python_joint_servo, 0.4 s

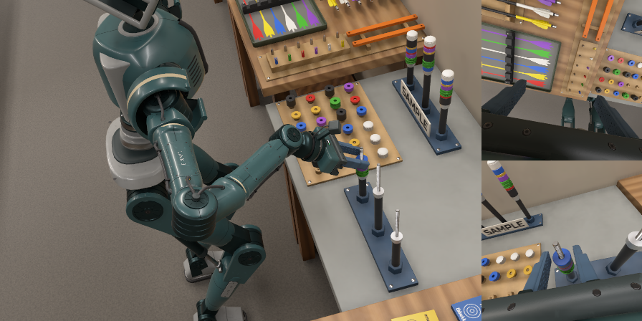R joints 102 91 -117 134 -152 46 70, 458 -348 947, 82 1 -58, 0 -100 -1, 37. L joints 136 38 -123 69 -57 102 -156, 507 303 1176, 0 0 -100, 0 -100 0, 110. Torso joints 360. Base. Camera 139 -1327 2049, 3 70 -72, 97 -20 -16
right.servo_j([1.774, 1.593, -2.046, 2.337, -2.658, 0.801, 1.222])
right.gripper.move(0.037)
left.servo_j([2.377, 0.660, -2.140, 1.200, -0.997, 1.778, -2.722])
left.gripper.move(0.110)
torso.move(0.360)
base.move(0.000, 0.000, 0.000)

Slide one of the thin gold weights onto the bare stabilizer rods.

right.servo_j([1.773, 1.604, -2.045, 2.348, -2.658, 0.803, 1.219])
right.gripper.move(0.044)
